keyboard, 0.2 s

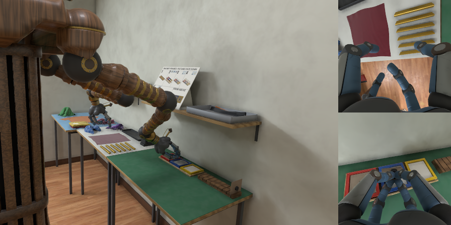R 82 553 1481, 78 59 23, -14 52 -84, 3, tips 0 -12 178, 11 -1 178, -1 11 177, -12 0 177. L -518 432 1759, 12 94 32, 94 0 -34, 123, tips 0 83 179, 70 0 179, 0 -60 179, 13 0 156. Base. Camera 627, 1 17 98, 100 -5 0

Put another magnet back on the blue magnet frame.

R> d1 x3 middle 1 0 0
